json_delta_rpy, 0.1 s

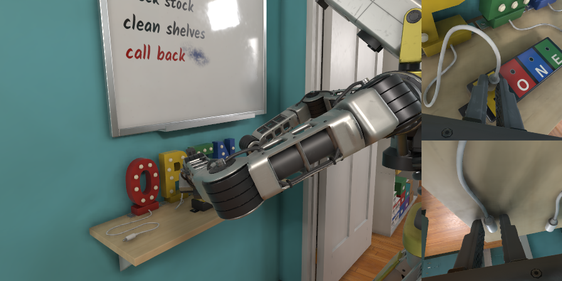R 478 -185 16, -9 -61 -79, 99 -14 0, 21. L 563 138 49, 49 -59 -64, -76 -64 1, 11. Camera -43 813 381, 62 -76 -17, -78 -63 -4

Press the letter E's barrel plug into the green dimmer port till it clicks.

{"right": {"grip": 0.00}, "left": {"position": {"x": 0.0, "y": -0.1, "z": 0.0}, "grip": 0.19}}
